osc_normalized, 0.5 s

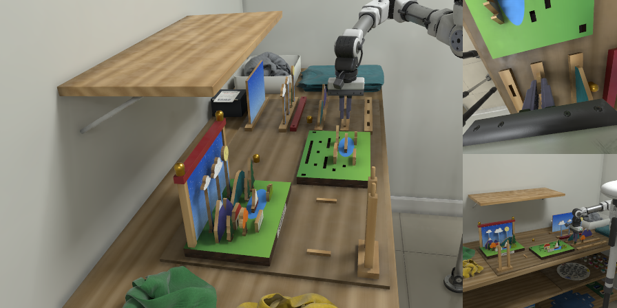R 597 65 64, 0 1 -100, 100 3 0, 7. Base. Camera 513 1434 635, 30 -84 -45, -95 -29 -9

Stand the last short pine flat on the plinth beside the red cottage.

[0.001, 0.050, 0.293, 0.000, 0.000, 0.000, 1.00, 0.000, 0.000, 0.000]
